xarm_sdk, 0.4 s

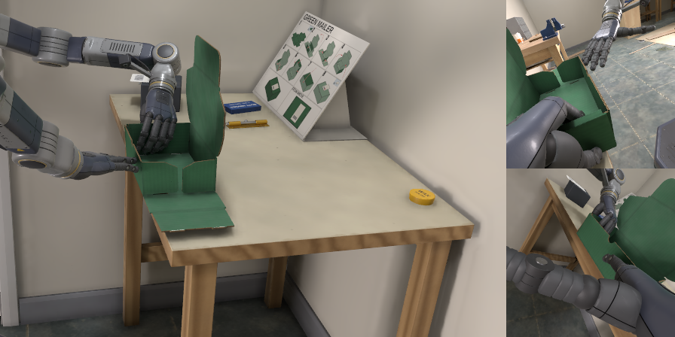R 331 -159 814, 19 18 -97, 69 68 26, 96, tips 122 1 31, 27 143 97, 4 153 102, -16 151 89, -40 123 85. L 474 72 825, -36 -16 -92, 3 98 -18, 8, tips 15 -37 124, 21 -60 126, 4 -60 125, -12 -60 122, -28 -62 109. Base. Camera 172 -1288 1389, 37 84 -40, 93 -36 9
right.set_servo_cartesian([330.5, -159.3, 814.2, 164.8, 0.2, 134.6])
right.set_gripper_position(850)
right.move_thumb(122.1, 1.1, 31.4)
right.move_index(27.0, 143.4, 96.6)
right.move_middle(4.4, 153.5, 102.2)
right.move_ring(-16.4, 151.3, 89.0)
right.move_little(-40.3, 123.0, 84.7)
left.set_servo_cartesian([473.6, 72.2, 825.3, -169.0, -20.2, 174.2])
left.set_gripper_position(72)
left.move_thumb(14.7, -37.3, 124.2)
left.move_index(20.7, -60.4, 126.1)
left.move_middle(4.4, -60.5, 124.7)
left.move_ring(-12.3, -60.1, 121.7)
left.move_little(-27.7, -61.7, 108.8)
base.move(0.0, 0.0, 0.0)

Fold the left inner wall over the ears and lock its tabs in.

right.set_servo_cartesian([332.2, -158.7, 813.8, 165.0, 0.0, 134.6])
right.move_thumb(122.1, 0.3, 31.0)
right.move_index(27.1, 143.7, 96.3)
right.move_middle(4.7, 153.7, 102.2)
right.move_ring(-22.2, 138.3, 103.7)
right.move_little(-40.2, 123.3, 84.0)
left.set_servo_cartesian([472.2, 75.4, 809.6, -170.1, -24.8, 174.8])
left.set_gripper_position(0)
left.move_thumb(14.7, -40.2, 123.1)
left.move_index(20.2, -57.4, 125.1)
left.move_middle(4.4, -59.5, 123.9)
left.move_ring(-12.1, -58.2, 121.1)
left.move_little(-27.0, -61.7, 108.8)
base.move(-0.1, 0.0, 0.0)
